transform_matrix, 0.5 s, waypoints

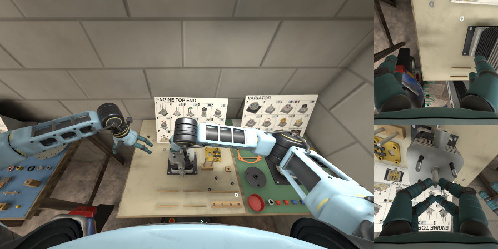R 403 30 1030, 33 12 -94, -26 97 3, 8, tips 19 -12 131, 19 12 131, -19 6 129, -19 -7 129. L 398 246 1005, -1 0 -100, 0 -100 0, 112, tips 19 77 124, 19 -77 124, -19 -77 124, -19 77 125. Base. Head 0 52. Camera 129 1 1526, 62 0 -79, 0 -100 0
right matrix: -0.906 -0.259 0.334 0.403 -0.232 0.965 0.119 0.030 -0.353 0.030 -0.935 1.030; gripper: 0.008; thumb: 0.019 -0.012 0.131; index: 0.019 0.012 0.131; middle: -0.019 0.006 0.129; ring: -0.019 -0.007 0.129
left matrix: 1.000 -0.004 -0.008 0.398 -0.004 -1.000 0.001 0.246 -0.008 -0.001 -1.000 1.005; gripper: 0.112; thumb: 0.019 0.077 0.124; index: 0.019 -0.077 0.124; middle: -0.019 -0.077 0.124; ring: -0.019 0.077 0.125
base: 0.000 0.000 0.000
head: -0.001 0.901

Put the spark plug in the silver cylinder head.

right matrix: -0.024 -0.999 -0.021 0.390 -0.936 0.015 0.351 0.041 -0.351 0.028 -0.936 1.029; gripper: 0.015; thumb: 0.019 -0.015 0.131; index: 0.019 0.016 0.131; middle: -0.019 0.012 0.130; ring: -0.019 -0.012 0.130
left matrix: 1.000 -0.004 -0.009 0.399 -0.004 -1.000 0.002 0.245 -0.009 -0.002 -1.000 1.004; thumb: 0.019 0.078 0.124; ring: -0.019 0.077 0.124
